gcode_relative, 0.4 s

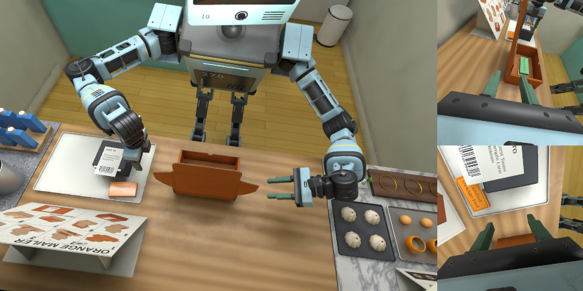R 518 -255 118, -1 0 -100, -100 -4 1, 71. L 594 198 192, 0 -88 -47, -100 -1 2, 40. Base. Camera 874 2 898, -50 1 -86, -12 99 8

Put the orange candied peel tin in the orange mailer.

T1 G91 G1 X77.1 Y-33.7 Z-4.8 A0.0 B0.2 C6.2 S71.0
